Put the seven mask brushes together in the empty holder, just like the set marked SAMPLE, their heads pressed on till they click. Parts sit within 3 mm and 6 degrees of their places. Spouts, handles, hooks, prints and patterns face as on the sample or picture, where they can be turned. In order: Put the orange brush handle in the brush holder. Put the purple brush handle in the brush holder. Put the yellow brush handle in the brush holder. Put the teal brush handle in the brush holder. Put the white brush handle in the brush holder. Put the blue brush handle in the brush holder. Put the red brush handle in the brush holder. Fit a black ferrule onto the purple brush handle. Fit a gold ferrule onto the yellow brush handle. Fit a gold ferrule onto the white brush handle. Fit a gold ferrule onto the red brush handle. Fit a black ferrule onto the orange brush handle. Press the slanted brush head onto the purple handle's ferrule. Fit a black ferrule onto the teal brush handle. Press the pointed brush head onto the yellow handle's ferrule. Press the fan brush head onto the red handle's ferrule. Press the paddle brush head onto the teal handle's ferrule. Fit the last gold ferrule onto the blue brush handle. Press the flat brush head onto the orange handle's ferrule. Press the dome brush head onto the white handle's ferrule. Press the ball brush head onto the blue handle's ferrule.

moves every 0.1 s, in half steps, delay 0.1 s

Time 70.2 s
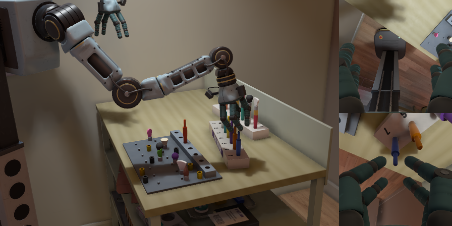C521 R548617537524595482561500580025t519480631i519521631m481520631r481480631e462588535 L440556633500600500579500438111t519566631i519434631m481434631r481566631e370512664

R392498576500476502500
R392500576500476502500
R392502578500476502500
R394502576500476502500
R395502574502476502500
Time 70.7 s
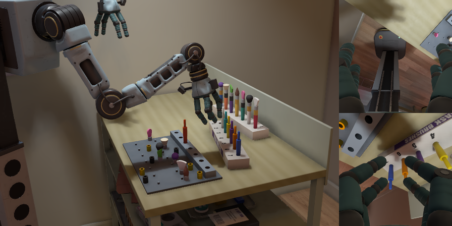C521 R528616552527595486547500588025t519480631i519521631m481520631r481480631e448596536 L440556633500600500579500438111t519566631i519434631m481434631r481566631e370512664

R407502567502478502500
R426500555502482502500
R448500538500488502500
R468502522
hold
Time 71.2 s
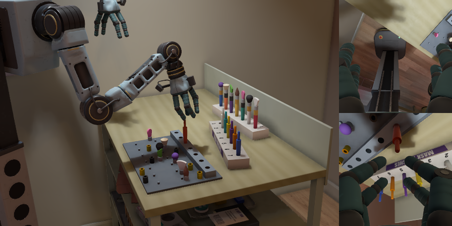C521 R512617564528595490534500594025t519480631i519521631m481520631r481480631e437600536 L440556633500600500579500438111t519566631i519434631m481434631r481566631e371512664

hold
hold
hold
R502512498
R508528495e492502503
R508546495
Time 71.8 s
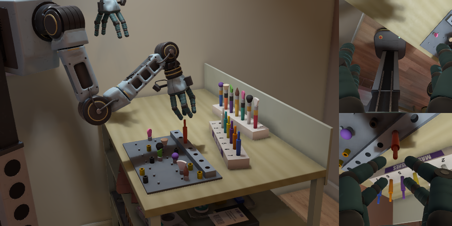C521 R510617565528596490533500594025t519480631i519521631m481520631r481480631e436600536 L440556633500600500579500438111t519566631i519434631m481434631r481566631e371512664

R504556498
R500558498
R498550498
R496532498
hold
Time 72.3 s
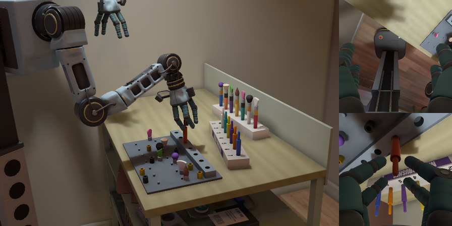C521 R512628565527596490533500594025t519480631i519521631m481520631r481480631e433601535 L440556633500600500579500438111t519566631i519434631m481434631r481566631e371512664

hold
R498500500
hold
hold
Rt500505500i500494500m500496500r500504500
hold
